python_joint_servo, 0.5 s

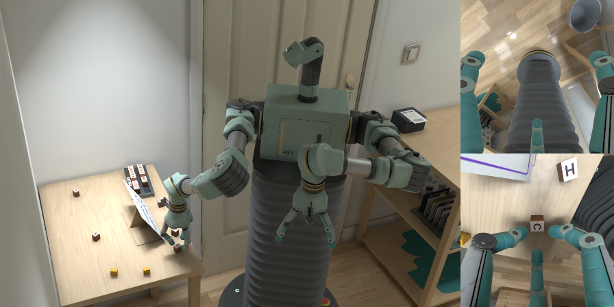R joints 96 -6 132 133 99 67 -78, 273 -383 55, 0 0 -100, -27 96 0, 34, tips 0 -22 147, 23 13 147, -23 13 146. L joints 103 14 -81 89 -124 129 -29, 486 21 358, 0 0 -100, 50 -87 0, 142, tips 0 82 147, 71 -41 147, -71 -41 147. Torso joints 418. Base. Camera 1628 -70 1361, -82 -9 -56, -13 99 4
right.servo_j([1.669, -0.097, 2.312, 2.327, 1.733, 1.161, -1.354])
right.gripper.move(0.034)
right.move_thumb(0.000, -0.022, 0.147)
right.move_index(0.023, 0.013, 0.147)
right.move_middle(-0.023, 0.013, 0.146)
left.servo_j([1.800, 0.248, -1.405, 1.545, -2.156, 2.247, -0.513])
left.gripper.move(0.142)
left.move_thumb(0.000, 0.082, 0.147)
left.move_index(0.071, -0.041, 0.147)
left.move_middle(-0.071, -0.041, 0.147)
torso.move(0.418)
base.move(0.000, 0.000, 0.000)

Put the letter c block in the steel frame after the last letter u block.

right.servo_j([1.593, -0.100, 2.335, 2.285, 1.793, 1.187, -1.381])
right.gripper.move(0.037)
right.move_thumb(0.000, -0.026, 0.147)
right.move_middle(-0.022, 0.013, 0.146)
